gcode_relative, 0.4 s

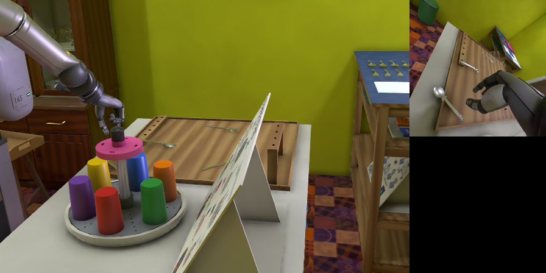R 366 17 917, -2 0 -100, 55 84 -1, 8, tips 13 24 104, 13 54 105, 6 36 61, -8 34 55. Base. Camera 897 -1037 1336, -23 90 -37, 97 23 -4

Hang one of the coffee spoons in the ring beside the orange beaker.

G91 G1 X-2.5 Y-7.3 Z-57.5 A0.9 B0.4 C-2.8 S9.5
M100 (thumb) 0.8 1.1 -0.4
M100 (index) 1.4 -1.3 -0.5
M100 (middle) 0.0 0.0 -1.1
